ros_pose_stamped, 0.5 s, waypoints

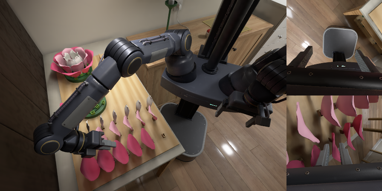R 552 -299 114, -37 52 -77, -41 65 64, 22. L 302 101 203, 0 0 -100, 0 -100 0, 100. Base. Camera 666 -121 684, -55 -22 -80, -39 92 2
right_pose: {position: {x: 0.5515, y: -0.2992, z: 0.1136}, orientation: {x: 0.266, y: -0.903, z: -0.320, w: 0.112}}
right_gripper: {position: 0.0225}
left_pose: {position: {x: 0.3016, y: 0.1009, z: 0.2031}, orientation: {x: -1.000, y: 0.000, z: 0.002, w: 0.001}}
left_gripper: {position: 0.1000}
base: {forward: 0.0000, left: 0.0000, turn_left: 0.000}

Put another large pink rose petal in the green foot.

right_pose: {position: {x: 0.5379, y: -0.2825, z: 0.0852}, orientation: {x: 0.266, y: -0.902, z: -0.321, w: 0.113}}
right_gripper: {position: 0.0195}
base: {forward: -0.0001, left: 0.0000, turn_left: 0.000}
